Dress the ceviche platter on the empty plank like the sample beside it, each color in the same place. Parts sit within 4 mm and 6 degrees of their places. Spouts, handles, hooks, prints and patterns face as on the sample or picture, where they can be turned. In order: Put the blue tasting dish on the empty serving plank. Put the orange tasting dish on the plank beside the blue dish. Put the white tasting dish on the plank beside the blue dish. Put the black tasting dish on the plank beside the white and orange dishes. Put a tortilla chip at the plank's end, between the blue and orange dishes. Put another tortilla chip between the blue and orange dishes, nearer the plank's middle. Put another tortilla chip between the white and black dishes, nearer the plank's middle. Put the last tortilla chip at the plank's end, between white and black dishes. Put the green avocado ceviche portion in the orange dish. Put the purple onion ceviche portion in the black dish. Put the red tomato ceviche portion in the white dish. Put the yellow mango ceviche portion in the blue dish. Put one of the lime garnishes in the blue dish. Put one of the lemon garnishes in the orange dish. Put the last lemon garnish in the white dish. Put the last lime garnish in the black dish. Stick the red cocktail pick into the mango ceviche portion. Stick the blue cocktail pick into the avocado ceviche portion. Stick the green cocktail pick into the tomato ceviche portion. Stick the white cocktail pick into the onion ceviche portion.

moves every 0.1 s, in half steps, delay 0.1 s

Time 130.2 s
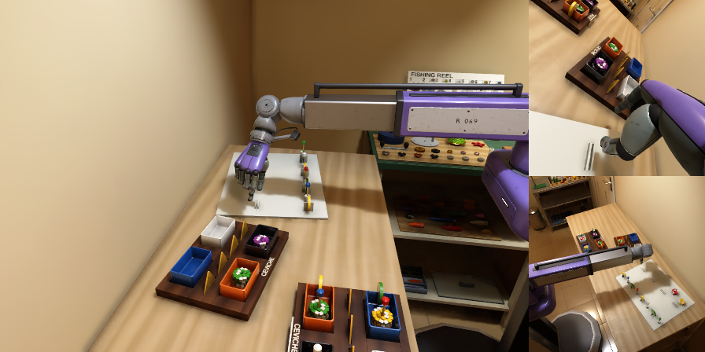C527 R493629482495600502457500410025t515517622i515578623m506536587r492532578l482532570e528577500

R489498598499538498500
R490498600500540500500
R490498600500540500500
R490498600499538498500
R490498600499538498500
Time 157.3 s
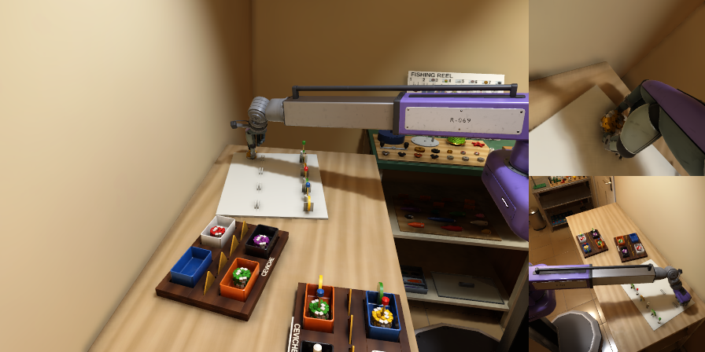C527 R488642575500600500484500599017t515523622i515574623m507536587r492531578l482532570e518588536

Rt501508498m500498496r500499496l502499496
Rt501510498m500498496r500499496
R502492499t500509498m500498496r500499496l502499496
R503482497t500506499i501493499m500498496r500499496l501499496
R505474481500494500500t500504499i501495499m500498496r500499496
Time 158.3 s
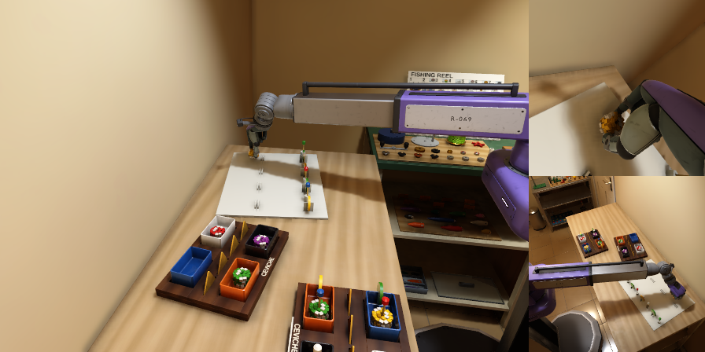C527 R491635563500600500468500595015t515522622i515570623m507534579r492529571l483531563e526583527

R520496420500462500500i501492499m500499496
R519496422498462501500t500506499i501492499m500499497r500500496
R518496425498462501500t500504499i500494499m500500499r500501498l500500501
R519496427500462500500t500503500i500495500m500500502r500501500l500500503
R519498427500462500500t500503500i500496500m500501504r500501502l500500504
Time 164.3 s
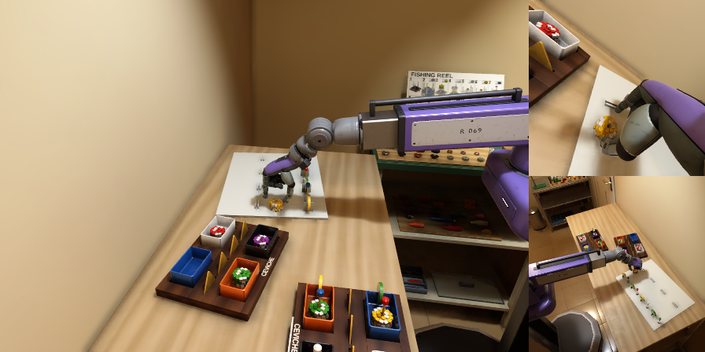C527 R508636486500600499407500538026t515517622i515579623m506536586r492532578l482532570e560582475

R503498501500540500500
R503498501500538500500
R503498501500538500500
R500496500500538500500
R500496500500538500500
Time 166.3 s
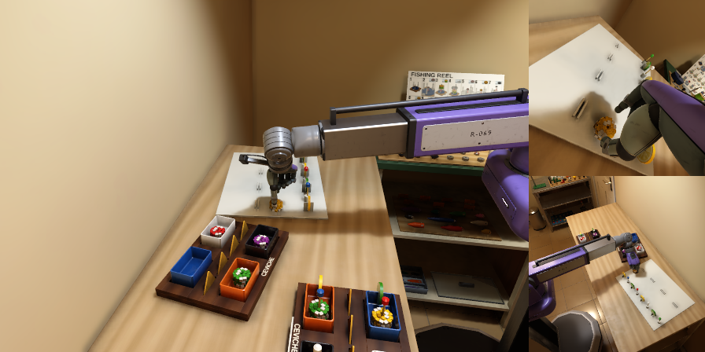C527 R508635486500600500520500598026t515517622i515579623m506536586r492532578l482532570e532582458

R503498501500536500500
R503500501499532498500
R503502501499524498500
R503502501500514500500
hold
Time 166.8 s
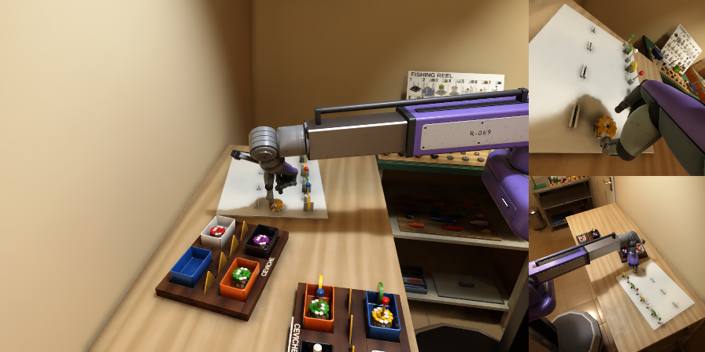C527 R508635486500600500547500588026t515517622i515579623m506536586r492532578l482532570e524582459

hold
hold
hold
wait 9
R501504502
R501512502500502500500
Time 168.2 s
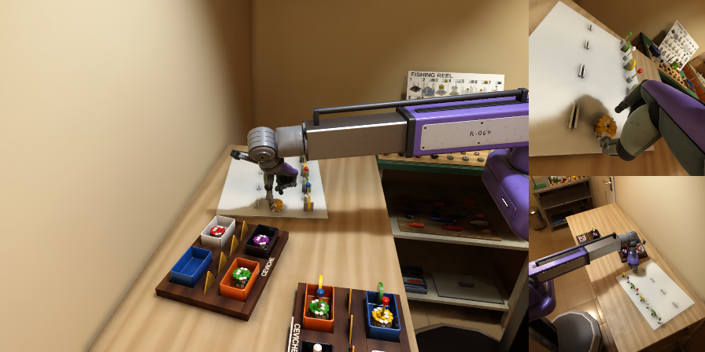C527 R508635485500600500549500587026t515517622i515579623m506536586r492532578l482532570e523582459

R503520501
R503524501i500505500
R502522499t500503500i500501500
R502516499i500497500
R503508501t500503500i500492500
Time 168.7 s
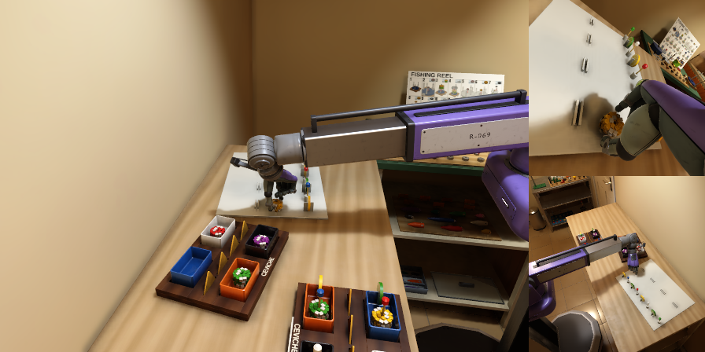C527 R508641485500600500550500587026t515518622i515581623m506536586r492532578l482532570e523587459

Rt500502500
Ri500494500
Ri500496500
Rt500503500
Rt500504500
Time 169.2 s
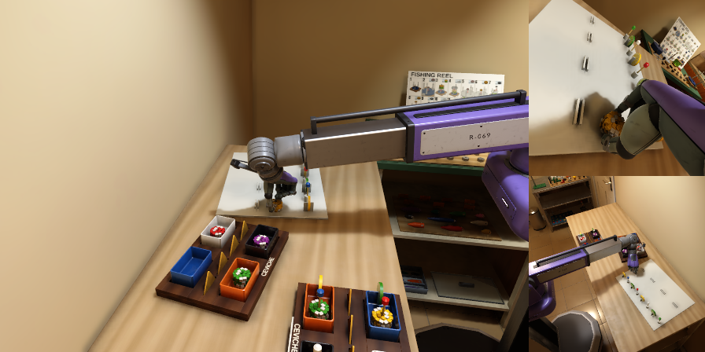C527 R508642485500600500550500587019t515520622i515571623m506536586r492532578l482532570e523588459

hold
R501492502t500503500
R501484502t500503500
R503470501t499503499
R503452501t499504499i499499500
R497432499
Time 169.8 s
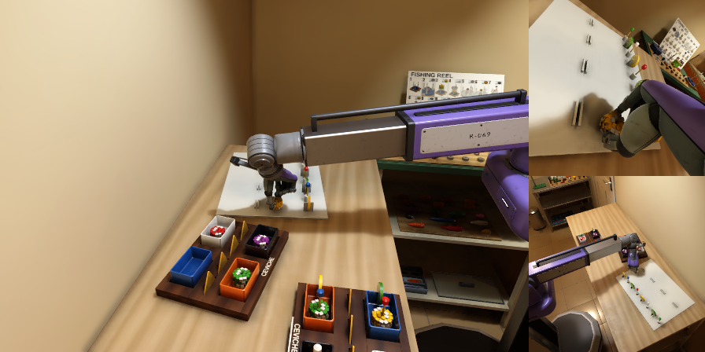C527 R508639485500600500550500587016t515523623i515572623m506536586r492532578l482532570e523585459

R490416498
R478424494i500499499
R463450490t501504499i500499499
R459474489i500498499
R469492494
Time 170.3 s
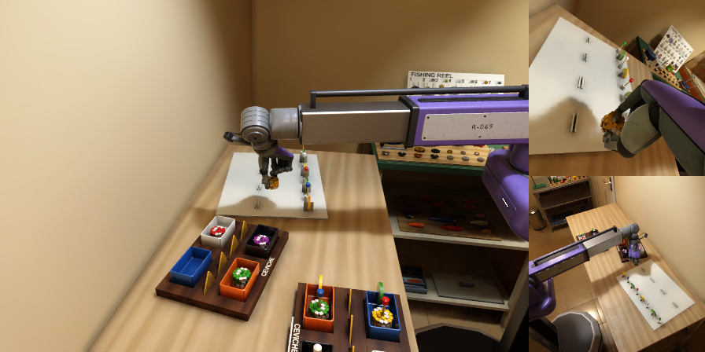C527 R503622484500600500550500587015t514524622i514572623m506536586r492532578l482532570e518571458

R483496496
Ri501498499
R501498502t500506499i501494500m500499499r500499498l501500499
Rt501509498i502490500m500498496r500499496l501499496
Rl502499496
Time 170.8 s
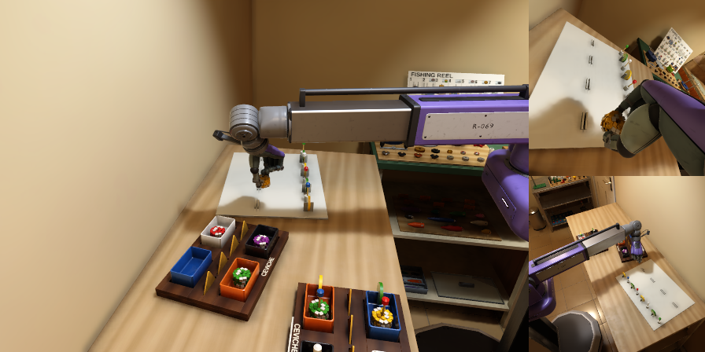C527 R499621483500600500550500587015t515525622i515572622m506536586r492532578l482532570e513570457

Rt501509498i501490499m500498496r500499496l502499496 B500501500
Rt501507499i500493499m500498496r500499496l502499496 B499507500
Rt501506499i500496499m500499496r500499496l501499496 B499519500
Rt501504499i500497499m500499496r500499496l500500498 B498534500
R501498493500500500500i500498500m500500498 B497546499
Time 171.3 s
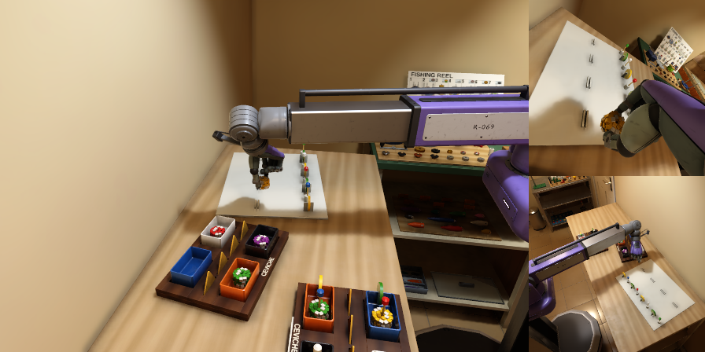C527 R498621480500600500550500587012t515525622i515571623m506533580r492530573l484531563e513570454

Rt500505499i500495500m500501500r500500499l500501502 B495555499
Rt501508498i501491499m500500499r500500498l500500501 B495560499
Rt501507498i501492499m500500498r500500497l500500499 B495563499
R500498500t501505499i501495499 B496561499
R502498504t500504499i500497499m500500499l501500500 B496556500
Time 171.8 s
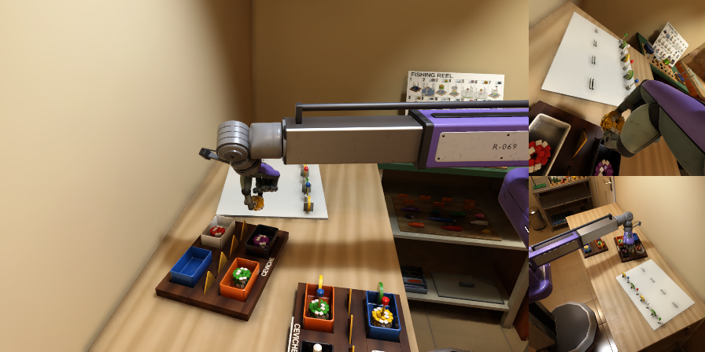C527 R494621451500600500550500586012t515525622i515571623m507534578r492530570l483531563e508570425

Ri500497500m500500502r499500500l501500502 B496548500
Rt500507498i501493499 B497537500
Rt500509498i501490499m500500499r500500498l501500500 B498524499
Rt501508498i501491499m500499496r500500496l501500498 B499511500
hold
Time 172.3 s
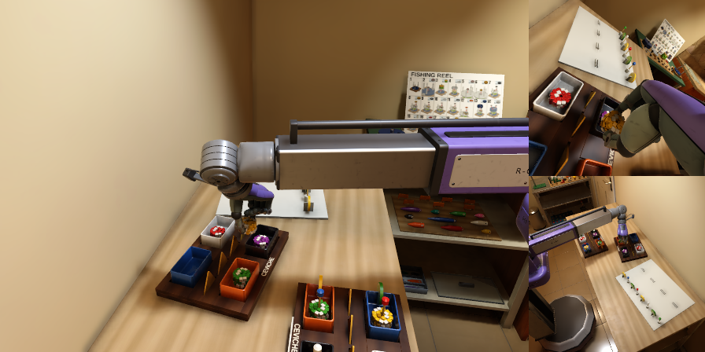C527 R490621429500600500550500586012t515525622i515571623m507533578r492529570l483531562e505570403

Rm500499496r500500496l501500498
Rt501507498i501493499m500500498
Rt500505499i500495499m500501500r500500498l501501501
Rt500504499i500497499m500501503r499500501l500501503
Rt500506499i500495500m500501504r499500502l500501504
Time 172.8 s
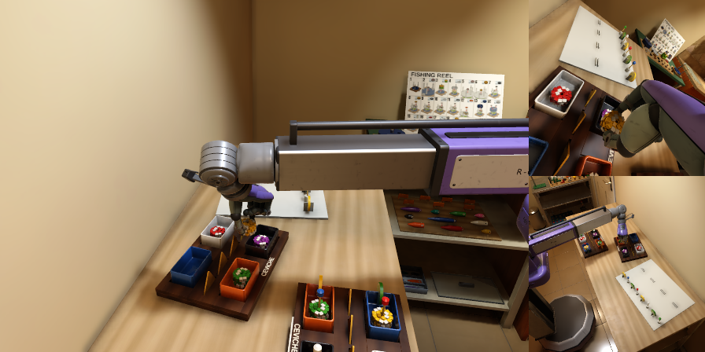C527 R490621428500600500550500586012t516525622i515571623m507533573r492529566l483531559e504570402

Rt500509498i501491499m500500501r499500500l501500502
Ri501490499m500499498r500500497l501500499
Rm500499496l501500498
Rt501507498i501493499m500500498l501500499
R498498501500498500500t501505499i501495499m500500501r500500499l501500502
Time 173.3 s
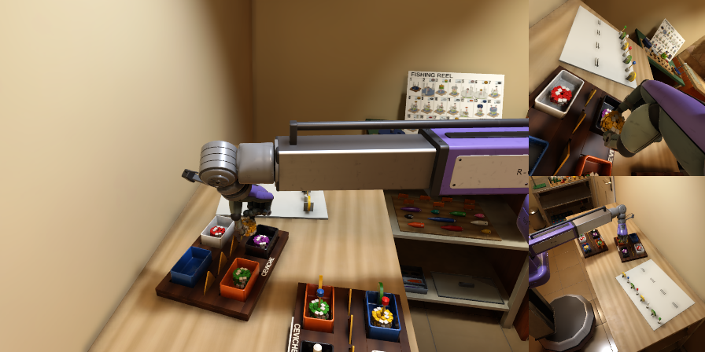C527 R490621428500600500550500586011t515526622i515571623m507533574r492529567l483531560e504570402

R490498498500496500500t500504500i500496500m500501504r500500502l501500504
R476498491500488500500t500506499i500495500m500501505r500500503l501500505
R459498485500480500500t501509498i501490499m500500502r500500501l501500502
R446496482500472500500t501507498i501492499m500500499r500500498
R440496478500468500500t501506498i501494499m500500499
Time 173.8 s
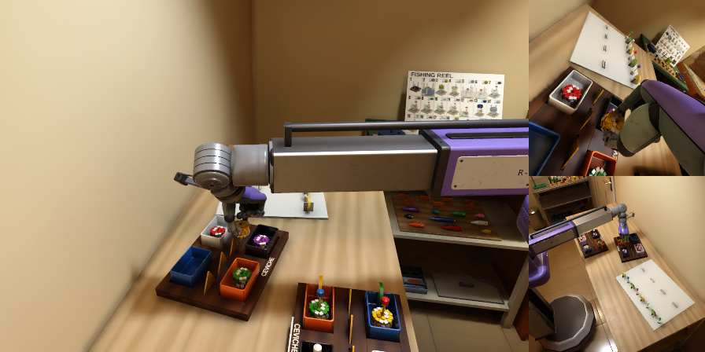C527 R485621426500600500543500590012t515525622i515571623m507534577r492529570l483530563e501570400

R442498477501466502500t500505499i500496500m500500501r499500499l500501501
R441502480499464503500t500504499i500497500m500500503r499500501l500501503
R444508481498464501500m499501504r499501503l500501504
R443518479500464500500t500503500i501497500m499501504r500501503l501501504
R451530482501468502500m500501503r500501502l501501504
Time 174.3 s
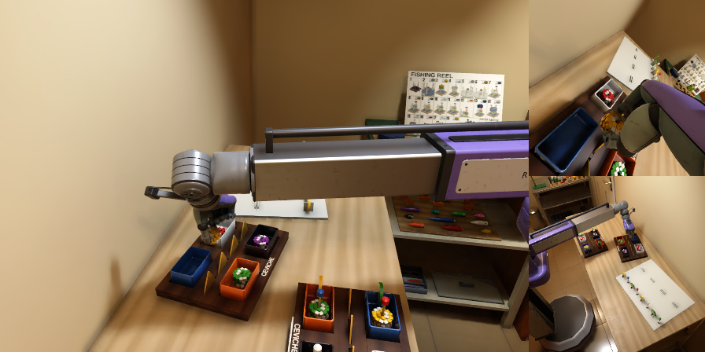C527 R469622421501600500514500599013t515525622i515572623m507534579r492530571l482531564e493571394

R465544489499472503500m500501503r500500502
R481544495499480503500t500503499i500498500l500500503
R495532498m500501502r500500501
R503518501
Rm500500502
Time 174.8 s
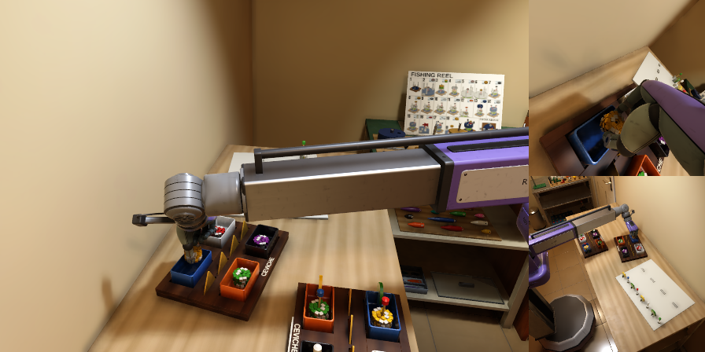C527 R460632417500600500493500600014t515524622i515572623m507535583r492531576l482531568e491580391

Rl500501501
R501496502500500500500m500500501
Rr500500501l500501501
hold
R502500499
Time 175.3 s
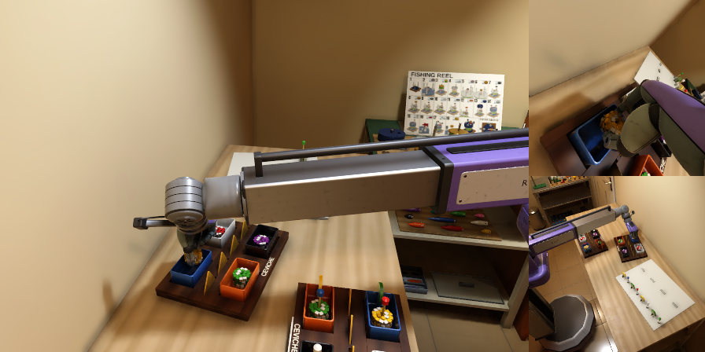C527 R460633417500600500493500600014t515524622i515572623m507535585r492531576l482532568e491580392

R499504498l501500501
R499514498
R503522501
R503524501
R503518501t500502500i500499500
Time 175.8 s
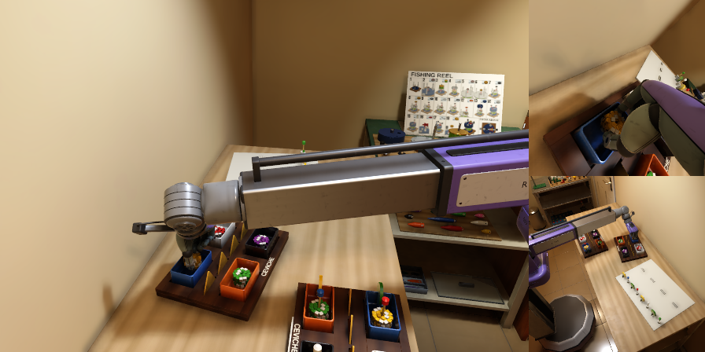C527 R459636417500600500493500600014t515524622i515572623m507535585r492531577l482532569e490583391

R503508501t500501500
R503502501t500499500i500501500
hold
R501498502500498500500t500499500i500501500
Rt500499500i500501500
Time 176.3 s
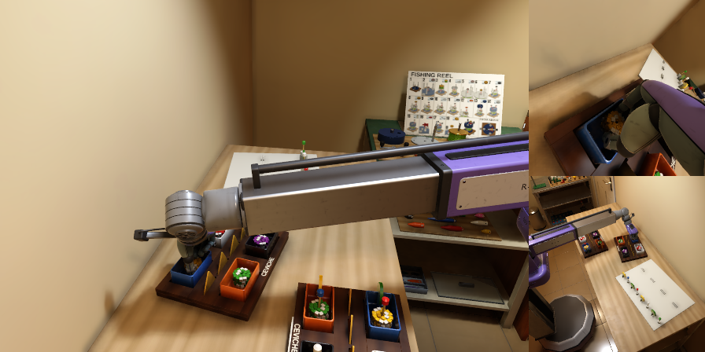C527 R460639417500600500493500600016t515523622i515573623m507535585r492531577l482532569e490586391

R503496503t500497500i500504500
Rt500496500i500505500
R503496501t500497500i500503500m500501501r500500501l500500501
Rt500499500i500500499
Ri500498500m500501501
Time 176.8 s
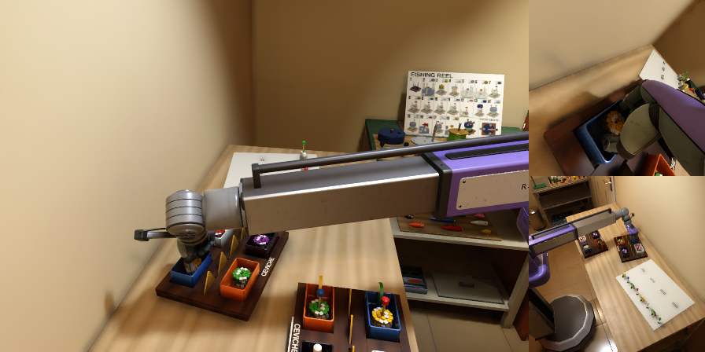C527 R459639417500600500492500600022t515519622i515577623m507536586r492531578l482532570e490586391

hold
Rl500501501
hold
hold
hold
hold
Rm500500501
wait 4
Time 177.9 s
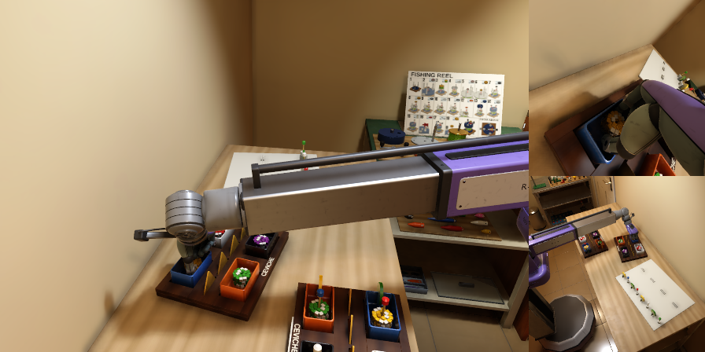C527 R459639417500600500493500600021t515519622i515575623m507536587r492531578l482533571e490586391

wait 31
R503486501
R503470503
R506446504500494500500
R511428510500486500500
R524428526500476500500
R537444545501466502500
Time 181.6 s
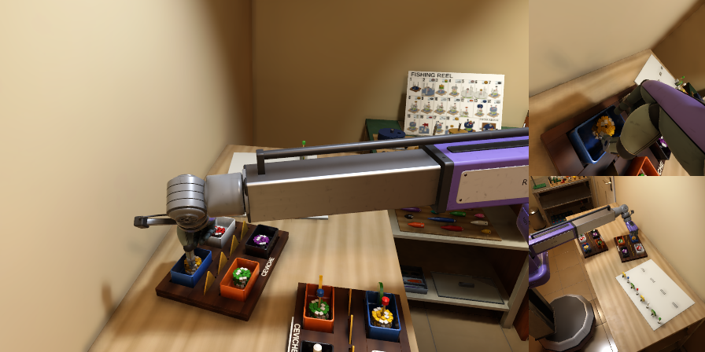C527 R460629417501600500488500599021t515519622i515575623m507536587r492531578l482533571e492577392

R546472556501462502500
R549496557500466500500
R535512541500476500500
R518516523501488502500
R506512508
